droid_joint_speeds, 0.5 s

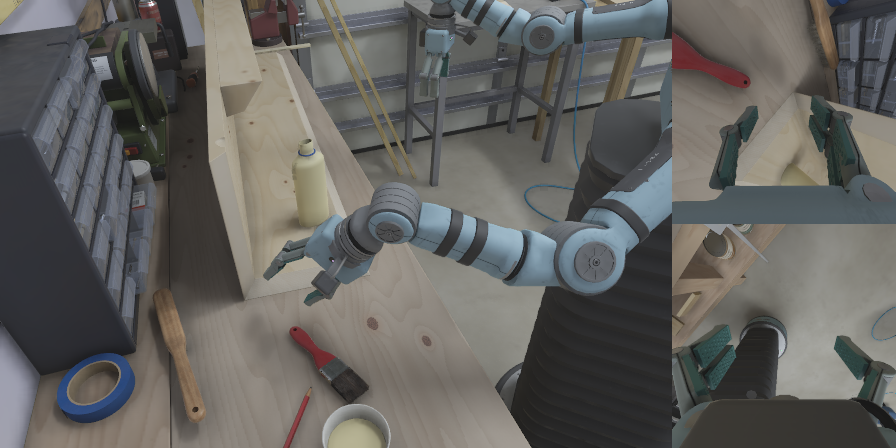R joints 70 0 45 0 -115 0, 553 -212 1126, 0 0 -100, 0 -100 0, 120. L joints 36 43 70 -136 68 80, 564 502 1092, 68 6 -73, 73 7 68, 66. Torso joints 487. Camera 239 951 1635, 38 -69 -62, -90 -44 -6

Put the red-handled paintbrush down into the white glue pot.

[0.00, 0.00, 0.00, 0.00, 0.00, 0.00, 0.00, 0.21, 0.00, -0.26, -0.11, 0.30, 0.48, 0.51, 0.000]
